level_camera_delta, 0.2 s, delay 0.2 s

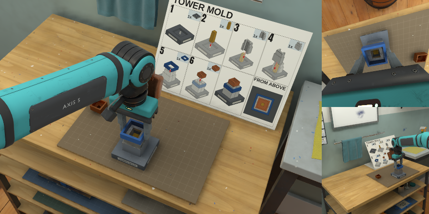R -38 775 580, 2 100 -5, -91 4 41, 59. Camera 1679, 3 76 65, 100 -4 0

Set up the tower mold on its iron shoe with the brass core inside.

R501507499503500500490
